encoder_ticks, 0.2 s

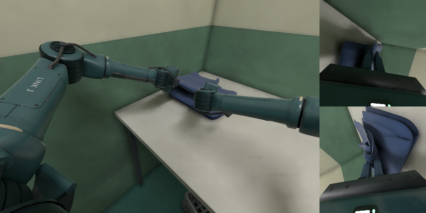R joints 96 -1 -111 73 -147 64 18, 657 65 883, 90 2 -44, -44 15 -89, 9. L joints 103 37 -122 82 29 -38 -8, 722 250 890, 90 5 -44, 44 -16 88, 8. Torso joints 264. Base. Head 26 37. Camera 108 38 1206, 72 35 -60, 43 -90 0
3136,2036,789,2878,373,2781,2249,9,3222,2467,658,2976,2382,1612,1962,8,264,0,0,2048,2341,2471

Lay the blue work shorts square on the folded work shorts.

3127,2036,789,2885,370,2784,2259,6,3213,2474,658,2987,2370,1607,1968,5,264,0,0,2048,2340,2471
